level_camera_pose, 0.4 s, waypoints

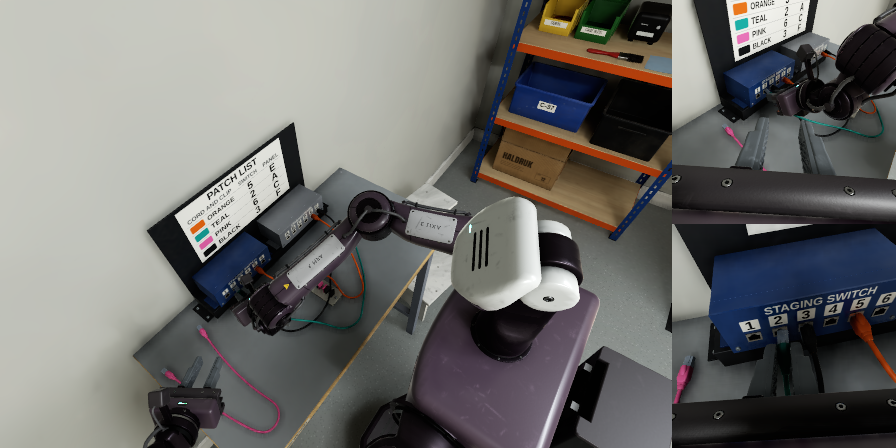R -312 898 518, -58 54 61, 72 0 69, 13. L -298 732 266, 3 39 92, 100 0 -4, 30. Base. Camera 965, -4 76 64, 100 6 0
R422724379442554561572500569013 L425683317503539592600500496030 B500500500

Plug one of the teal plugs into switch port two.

R421725379441553561572500569000 B500499500
